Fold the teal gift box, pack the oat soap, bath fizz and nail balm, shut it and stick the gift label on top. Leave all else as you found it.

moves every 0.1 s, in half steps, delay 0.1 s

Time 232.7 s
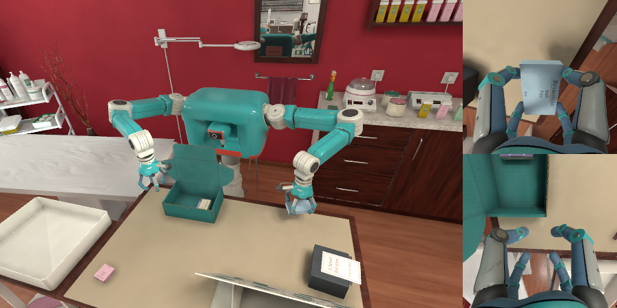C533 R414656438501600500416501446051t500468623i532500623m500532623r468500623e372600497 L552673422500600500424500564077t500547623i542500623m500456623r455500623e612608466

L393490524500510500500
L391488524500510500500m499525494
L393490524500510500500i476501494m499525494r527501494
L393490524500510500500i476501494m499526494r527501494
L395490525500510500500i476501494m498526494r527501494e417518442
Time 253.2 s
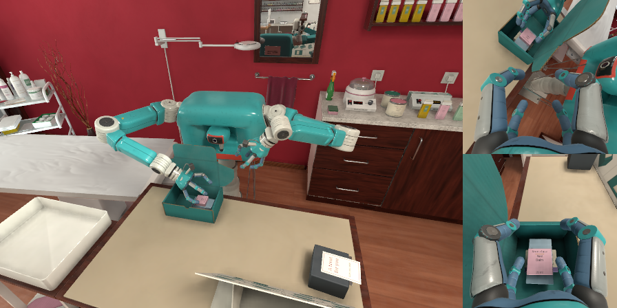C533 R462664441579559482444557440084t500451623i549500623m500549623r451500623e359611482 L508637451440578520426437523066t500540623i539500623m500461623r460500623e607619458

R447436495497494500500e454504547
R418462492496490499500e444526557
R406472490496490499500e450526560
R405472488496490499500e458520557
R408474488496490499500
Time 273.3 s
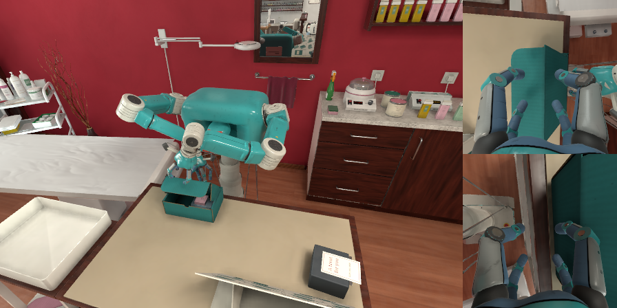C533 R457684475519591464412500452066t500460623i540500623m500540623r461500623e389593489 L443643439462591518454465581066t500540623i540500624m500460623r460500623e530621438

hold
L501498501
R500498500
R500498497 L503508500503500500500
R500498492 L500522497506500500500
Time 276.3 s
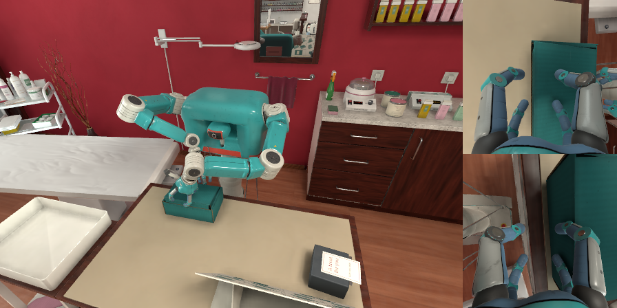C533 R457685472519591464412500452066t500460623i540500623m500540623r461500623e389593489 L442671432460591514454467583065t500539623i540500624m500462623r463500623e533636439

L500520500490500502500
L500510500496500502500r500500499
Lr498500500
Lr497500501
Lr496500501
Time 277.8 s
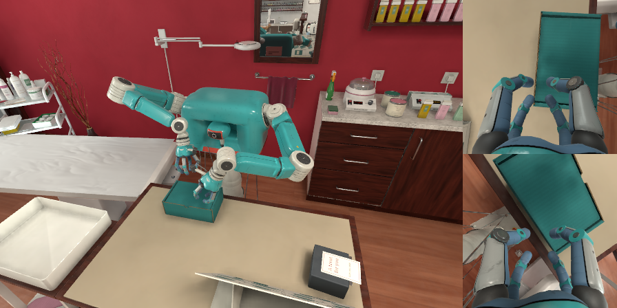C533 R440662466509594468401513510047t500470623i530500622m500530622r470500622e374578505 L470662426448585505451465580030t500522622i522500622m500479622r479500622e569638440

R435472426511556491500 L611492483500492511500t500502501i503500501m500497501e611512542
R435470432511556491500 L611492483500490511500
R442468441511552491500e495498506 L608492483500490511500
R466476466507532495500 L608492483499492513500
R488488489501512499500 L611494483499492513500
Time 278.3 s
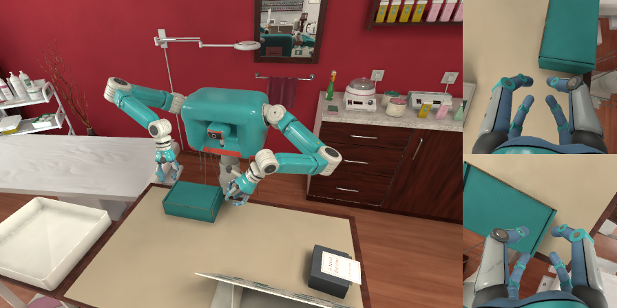C533 R423654449504597476420518558051t500468623i532500623m500532623r467500623e371578508 L500661420438578501449459575033t500523623i523500623m500477623r477500623e597638454

L611494483500490511500
L608492480500490511500
L608492480501490514500
L611492483501490514500
L611492483500490511500
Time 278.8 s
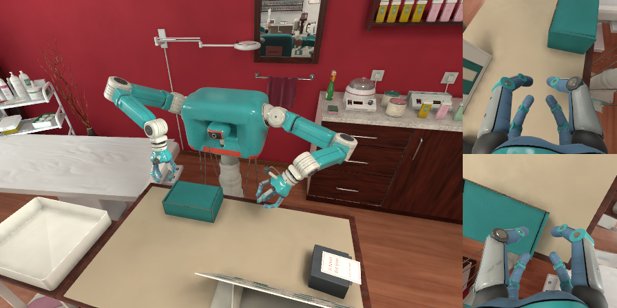C533 R423654448503597476421518559051t500468623i532500623m500532623r467500623e371578508 L532659414428569494447452570034t500523623i524500623m500477623r477500623e616633473

L610494482500492511500
L610494482500492511500
L610494482500490511500
L608492483500490511500
L608492483499490513500
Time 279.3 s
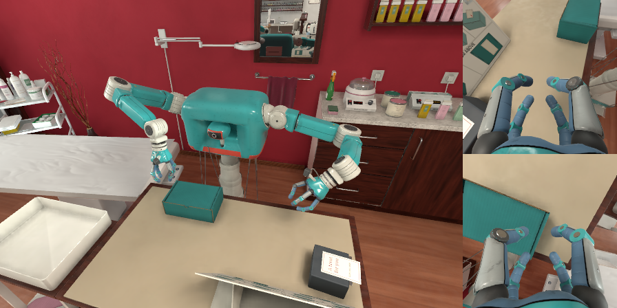C533 R423654448503597476421518559051t500468623i532500623m500532623r467500623e371578508 L559657409422562488447446566034t500523623i524500623m500477623r477500623e623632485

L610494482501490514500
L611494480502490513500
L610494482500490511500
L600492483500490511500
L563496490
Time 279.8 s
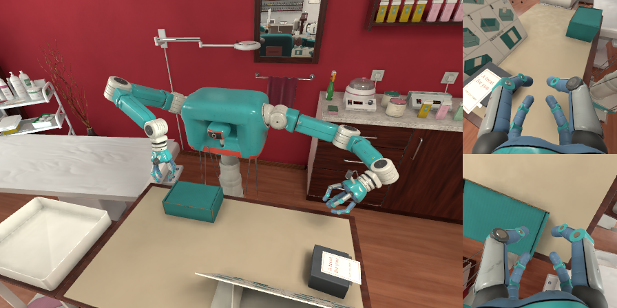C533 R423654448503597476421518559051t500468623i532500623m500532623r467500623e371578508 L591656403416551479448439560034t500523623i524500623m500477623r477500623e623635486

hold
L500496500500500500500
L499496501
hold
B499500497
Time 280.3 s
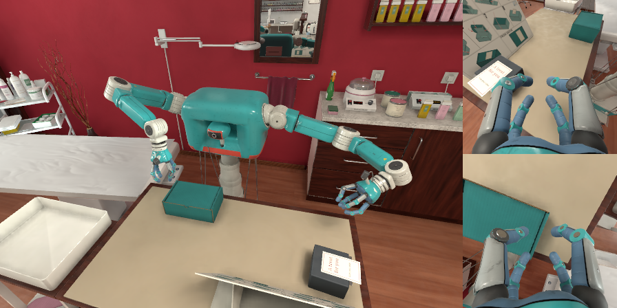C533 R423654448503597476421518559051t500468623i532500623m500532623r467500623e371578508 L593655403416550479449438560034t500524623i524500623m500477623r477500623e622635485

B498500491
B497500484
B495500476
B494499470
R499498504 L499498501 B492498464
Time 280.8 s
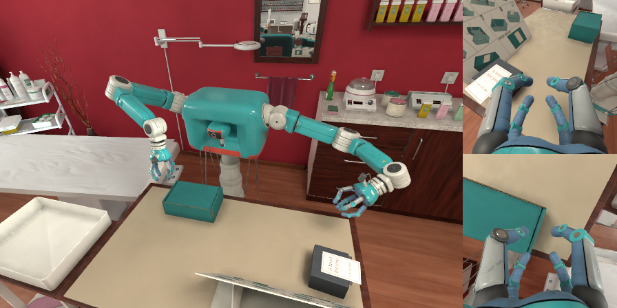C533 R419654453502597475424518563051t500468623i532500623m500532623r467500623e370578517 L587655399415550483452438562034t500524623i524500623m500477623r477500623e620635478

B491497459
L499498499 B490496451
B488495443
B487494435
R500496503 B487493426
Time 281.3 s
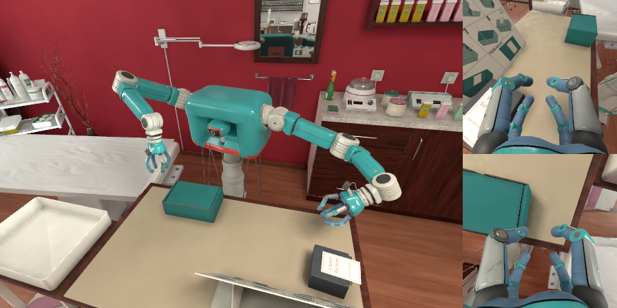C533 R410654468499597475434518573051t500468623i532500623m500532623r467500623e371578539 L569656391414550495461438568034t500523623i524500623m500477623r477500623e611635464

L497498500 B485492419
B484491412
B485489404
R499498501 B485488397
L496496499 B485487392
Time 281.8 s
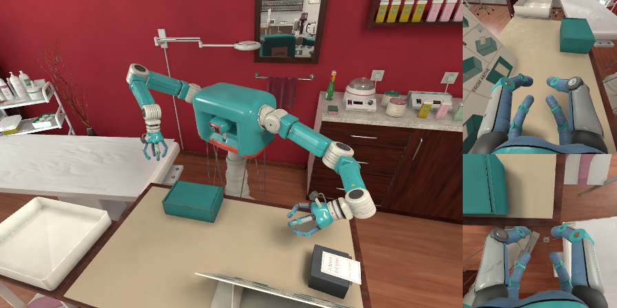C533 R399654497493597476454518587051t500468623i532500623m500532623r467500623e377578573 L533656383415550517479438576034t500523623i524500623m500477623r477500623e594635444

B484486389
B484484389
L500500500500502500500 B484482386
B484481385
B482479383
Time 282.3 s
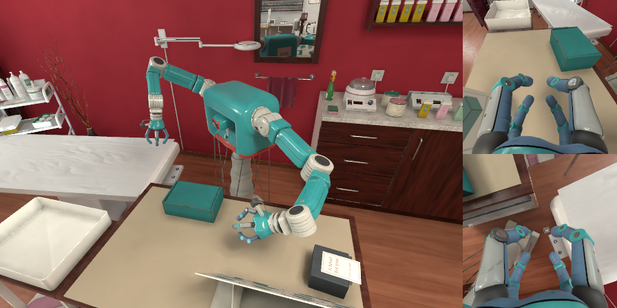C533 R393654530487597479479518596051t500468623i532500623m500532623r467500623e396578612 L492656383423550540501438579034t500523623i524500623m500477623r477500623e563635423

R501496501 L501496501 B482477385
B482474386
B482472387
B482471387
R501498501 B482468390
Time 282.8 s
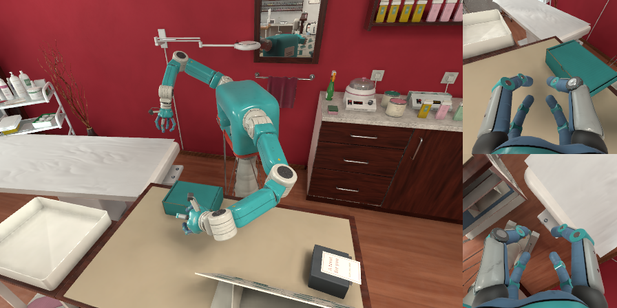C533 R398654570480597485513518598052t500468623i532500623m500532623r467500623e425578644 L442655399441550564528438574034t500524623i524500623m500477623r477500623e527635413

B483466393
B483464396
B483462400
L503498500 B483461402
B484458408
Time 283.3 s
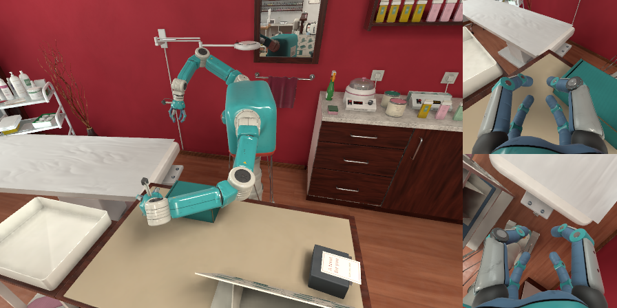C533 R411654598477597491538518591052t500468623i532500623m500532623r467500623e456578663 L407655422460550577546438564034t500524623i524500623m500477623r477500623e493635413

B485457412
B486455417
B486453424
R499498499 B487452433
B488450437
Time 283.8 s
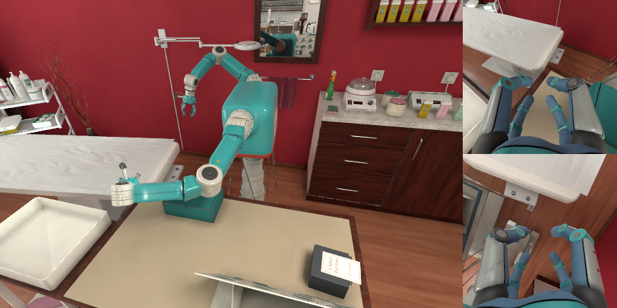C533 R424654616476597495555518582052t500468623i532500623m500532623r467500623e481578671 L386655444476550583558438554034t500524623i524500623m500477623r477500623e469635419

L501498499 B490449444
L501498499500498500500 B492448449
L503496500 B494446457
L501498499 B496445467
hold
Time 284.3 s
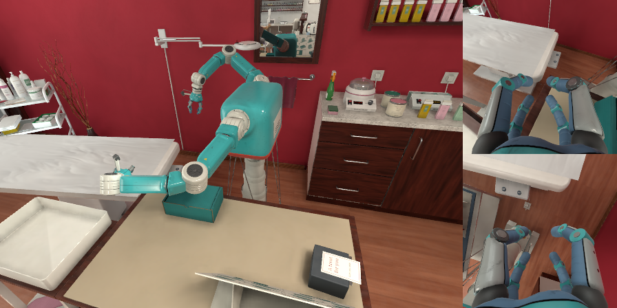C533 R430654623476597497561518577052t500468623i532500623m500532623r467500623e492578673 L380656453482550585561438550034t500524623i524500623m500477623r477500623e461635422

L504496498 B495445476
R497500500 B488444488
B478445486
B468447485
B460448487
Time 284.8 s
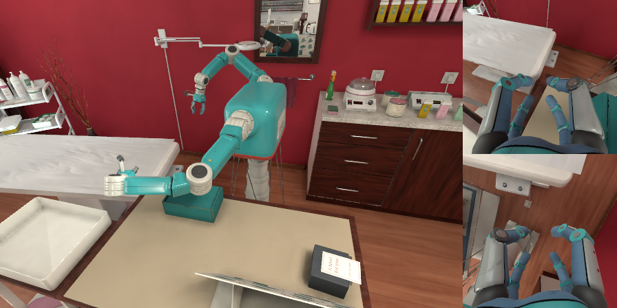C533 R439654619476597497561517577052t500468623i532500623m500532623r467500623e502578668 L389656450481550585561438550034t500524623i524500623m500477623r477500623e473635417

R503496500 B452449490
B446450491
B441452492
L504496498 B438453493
B436455493
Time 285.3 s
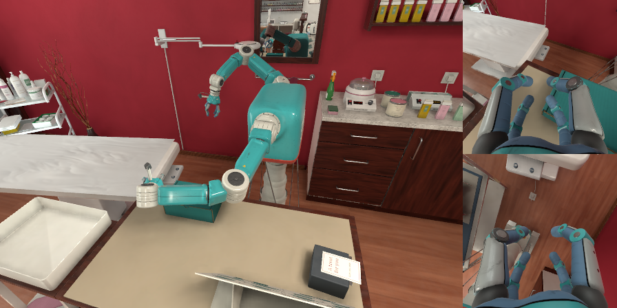C533 R468654604476597496557518580052t500468623i532500623m500532623r467500623e527578657 L427655432477550583558438553034t500524623i524500623m500477623r477500623e510635405

B436456493
B438458493
L500498500 B443459492
B449461491
B456461490
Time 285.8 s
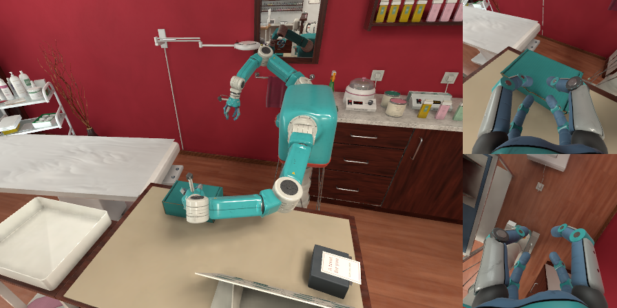C533 R495654591476597495553518583052t500468623i532500623m500532623r467500623e553578647 L462655418473550582556438556034t500524623i524500623m500477623r477500623e549635394

B465462488
B474463485
B485464482
hold
hold
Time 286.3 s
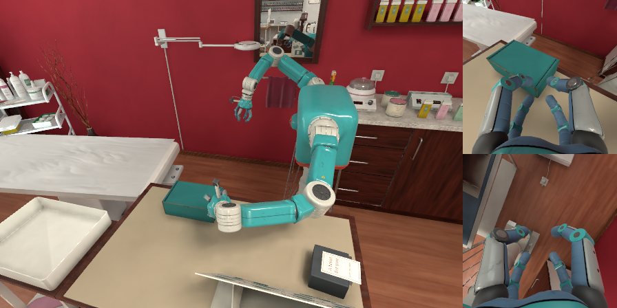C533 R509654587476597495553517583052t500468623i532500623m500532623r467500623e565578644 L477655414473550582556438556034t500524623i524500623m500477623r477500623e560635391

hold
R503498497
hold
hold
hold
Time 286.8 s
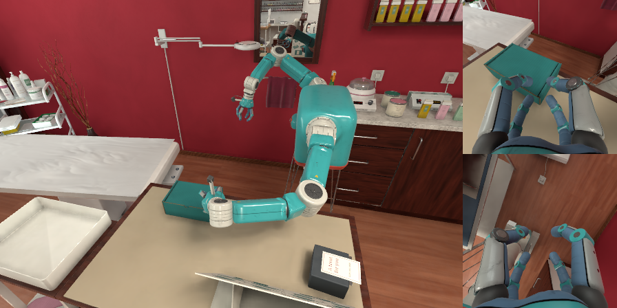C533 R510654590476597495555518582052t500468623i532500623m500532623r467500623e567578645 L474655417475550583557438554034t500524623i524500623m500477623r477500623e557635392

L501498499
hold
hold
B500500501
B501500507
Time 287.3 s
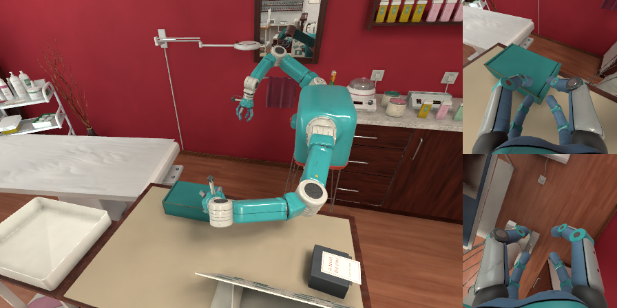C533 R510654590476597495555518582052t500468623i532500623m500532623r467500623e567578645 L474656417475550583557438555034t500524623i524500623m500477623r477500623e557635392

B503500516
B504500527
L503498497 B505501538
R500498497 B506502546
L501498499 B508504553
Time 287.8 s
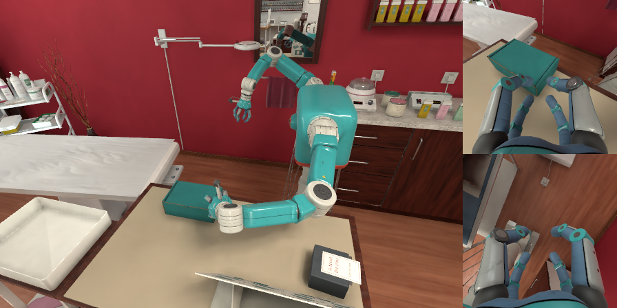C533 R504654582476597493548518586052t500468623i532500623m500532623r467500623e554578641 L483655407468550580552438559034t500524623i524500623m500477623r477500623e570635389

B510505561
B510506565
R501496499 B511508568
R501496499 L503498500 B512511569
B512513565
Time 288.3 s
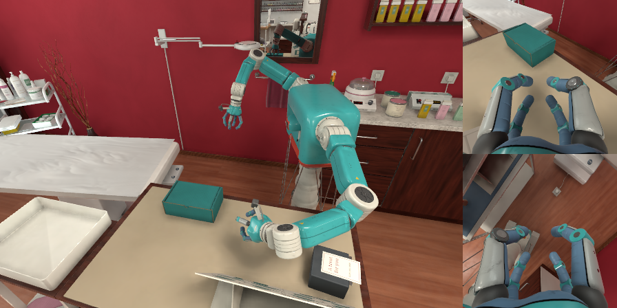C533 R488654552479597487521518596052t500468623i532500623m500532623r467500623e520578624 L518655378446550568533438572034t500524623i524500623m500477623r477500623e604635386

L500498500 B513515565
B513518563
R501498499 B514520562
B515522560
B515524556
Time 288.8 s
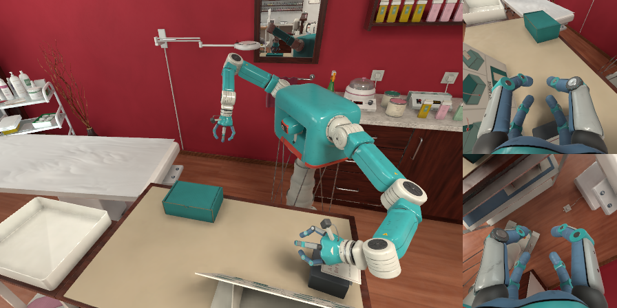C533 R481654521484597482494518598052t500468623i532500623m500532623r467500623e490578596 L557656362430550551512438578034t500524623i524500623m500477623r477500623e641635394

B514526553
L500498500 B513528548
B512530540
B511532534
L499498499 B509533527
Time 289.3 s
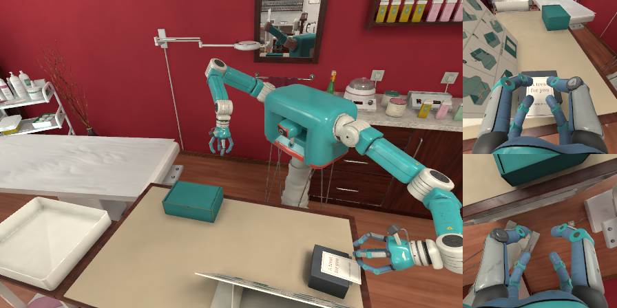C533 R480654491489597478470518594052t500468623i532500623m500532623r467500623e471578567 L593656355419550532493438578034t500524623i524500623m500477623r477500623e666635407

B507534518
R500496503 B505536509
L499498501 B504537499
R500498503 B502538493
hold
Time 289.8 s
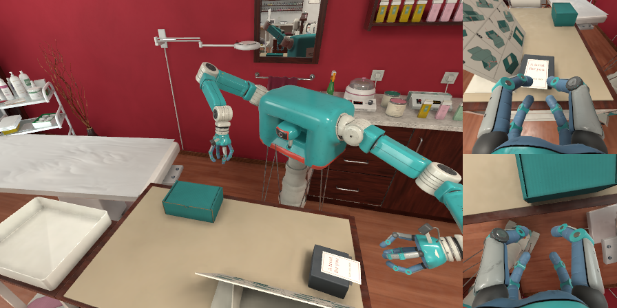C533 R480654478491597477461517590052t500468623i532500623m500532623r467500623e465578556 L606656354417550524485438577034t500524623i524500623m500477623r477500623e672635411

hold
hold
hold
hold
hold
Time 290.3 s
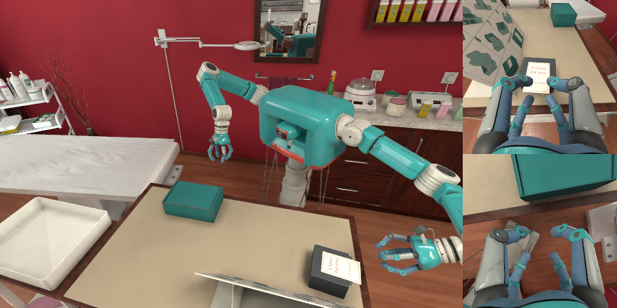C533 R480654481490597477463518591052t500468623i532500623m500532623r467500623e466578558 L603656354417550525487438578034t500524623i524500623m500477623r477500623e670635410

L500536497 B500500500
L501572493
L498588490500498500500
R503496500 L503582494
L506548500497498500500
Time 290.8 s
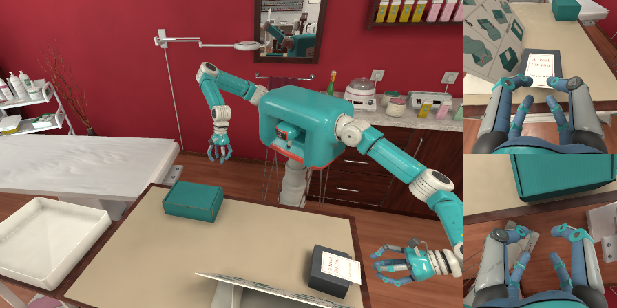C533 R479654480490597477463518591052t500468623i532500623m500532623r467500623e466578558 L602671352417550525486438577034t500524623i524500623m500477623r477500623e666643409

L501516499
hold
hold
hold
hold
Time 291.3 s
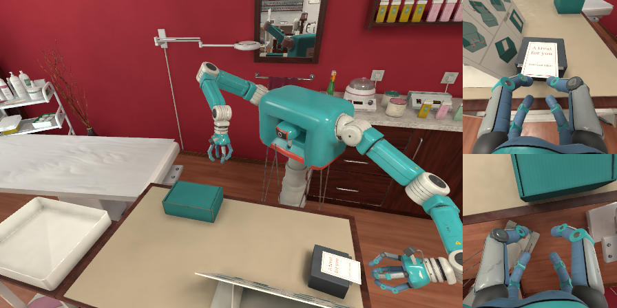C533 R480654480490597477463518591052t500468623i532500623m500532623r467500623e466578558 L603675352417550524486439578034t500524623i524500623m500477623r477500623e666644410

R500498503 L480508506
L465518511
L464516513
L468506511
L471500511
